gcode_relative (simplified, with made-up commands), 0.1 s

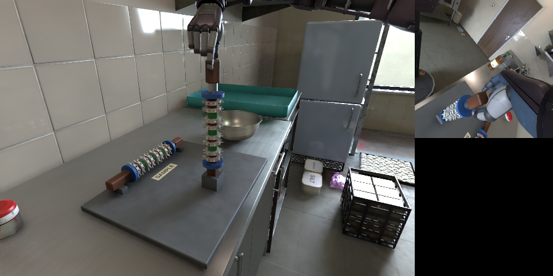R 476 -68 322, 0 0 -100, -21 98 0, 24, tips 12 14 104, 13 64 105, 5 37 62, -8 34 55, -18 33 50. Base. Camera 284 401 372, 37 -84 -40, -92 -40 -1

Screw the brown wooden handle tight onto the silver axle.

G91 G1 X-0.2 Y-0.7 Z0.8 A0.0 B0.0 C-1.5 S11.7
